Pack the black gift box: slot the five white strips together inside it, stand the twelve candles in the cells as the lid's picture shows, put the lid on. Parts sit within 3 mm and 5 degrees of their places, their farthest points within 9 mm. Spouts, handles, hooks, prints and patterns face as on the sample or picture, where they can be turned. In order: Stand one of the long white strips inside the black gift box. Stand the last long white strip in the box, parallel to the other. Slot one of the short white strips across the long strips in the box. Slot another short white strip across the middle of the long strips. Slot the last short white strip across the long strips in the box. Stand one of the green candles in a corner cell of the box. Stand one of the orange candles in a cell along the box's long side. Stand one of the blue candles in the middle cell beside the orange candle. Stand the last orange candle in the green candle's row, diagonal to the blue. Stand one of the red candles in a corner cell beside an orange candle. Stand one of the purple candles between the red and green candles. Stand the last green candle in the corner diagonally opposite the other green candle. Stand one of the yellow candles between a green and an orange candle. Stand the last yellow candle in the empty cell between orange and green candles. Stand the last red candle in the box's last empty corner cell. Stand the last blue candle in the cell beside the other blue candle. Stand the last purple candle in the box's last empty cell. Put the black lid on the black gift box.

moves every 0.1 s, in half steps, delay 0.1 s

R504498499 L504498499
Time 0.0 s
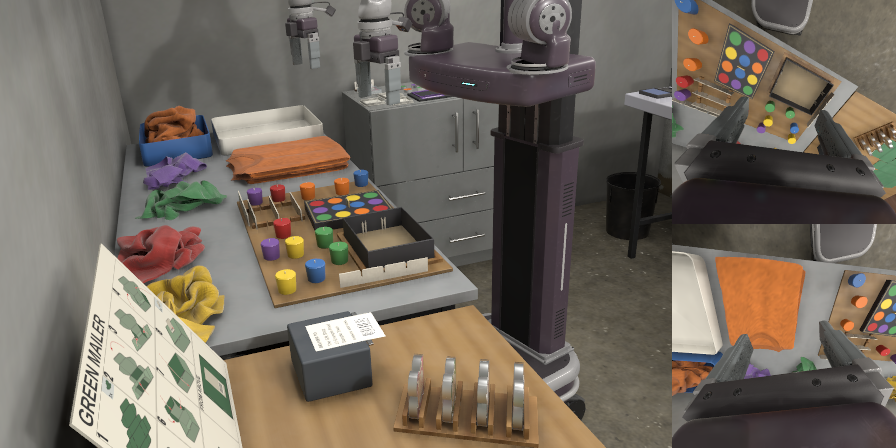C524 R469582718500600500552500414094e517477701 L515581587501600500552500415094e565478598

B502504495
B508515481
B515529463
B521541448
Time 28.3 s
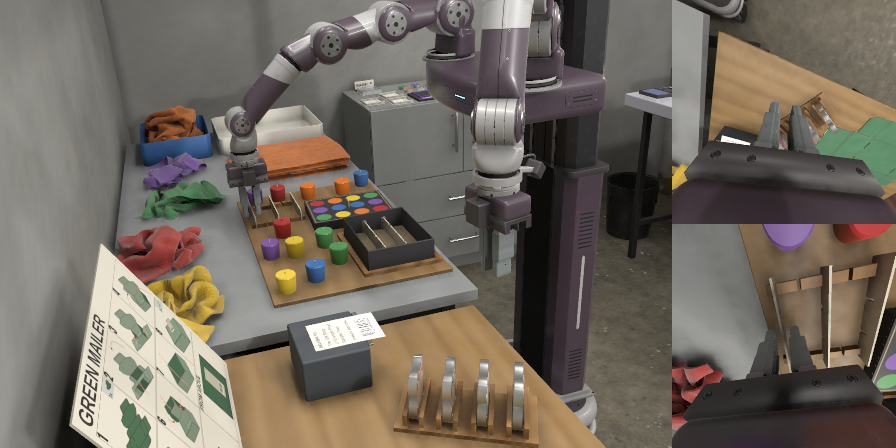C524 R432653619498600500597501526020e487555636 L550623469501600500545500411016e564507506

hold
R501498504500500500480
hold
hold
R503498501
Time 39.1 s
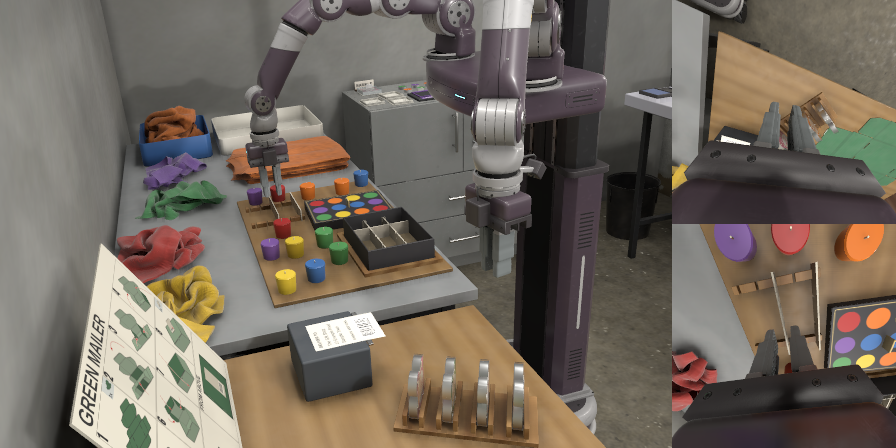C524 R446642621500600500597500526020e489532636 L551623469501600500545500411016e564507506

hold
R500514506
R499528509
R499536509500498500500
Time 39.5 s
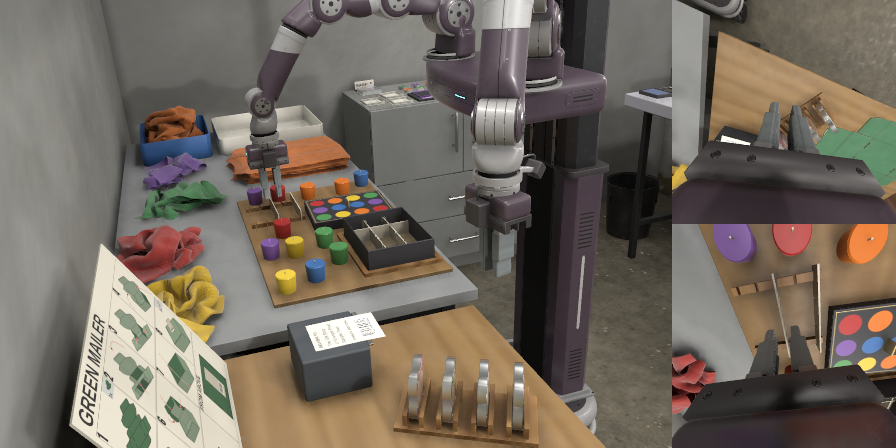C524 R446644622501600500597499526020e489533636 L550623469501600500545500411016e564507506

R499538504
R501534504
R503522501
R503510501
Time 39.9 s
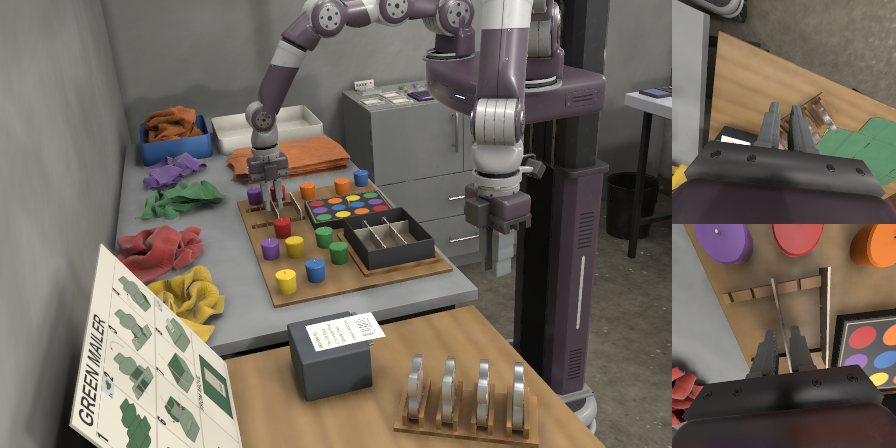C524 R446652623501600501596499527020e488540636 L550623469501600500545500411016e564507506

hold
hold
hold
R501498502498500501480
hold
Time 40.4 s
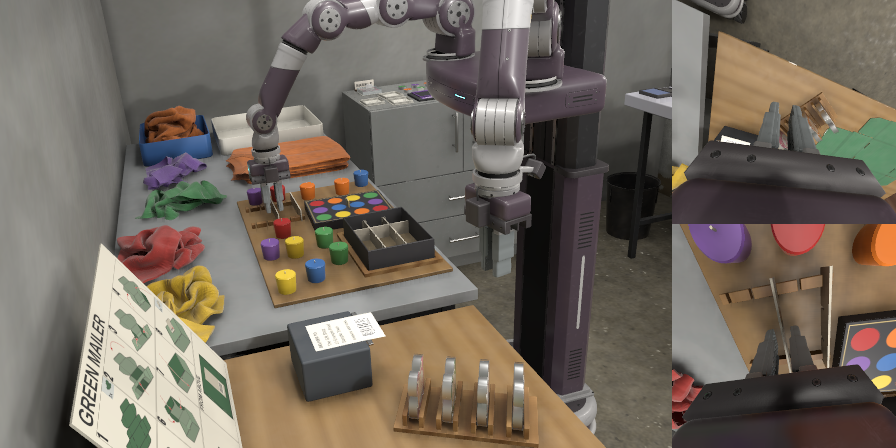C524 R446653623500600501596499527020e487542636 L550623469501600500545500411016e564507506

hold
hold
R501488502
R501468502
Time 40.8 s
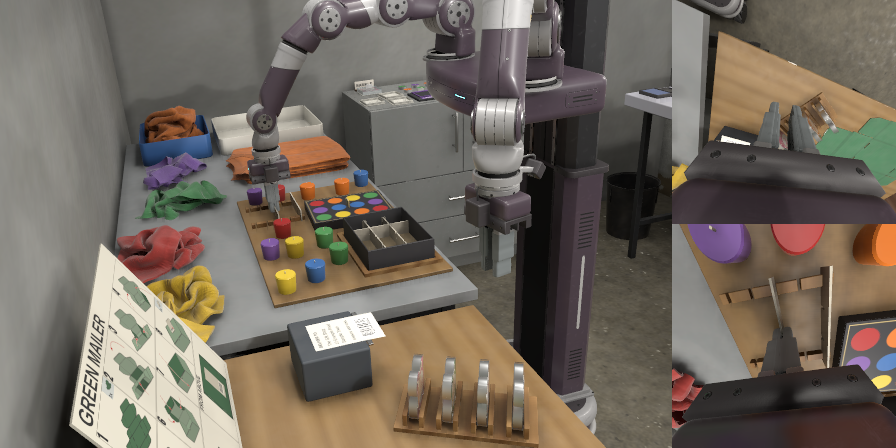C524 R446653622500600500596500527001e487541636 L550623469501600500545500411016e564507506

R503444501500502500500
R504422501500504500500
R522422486500514500500
R550438461501528502500
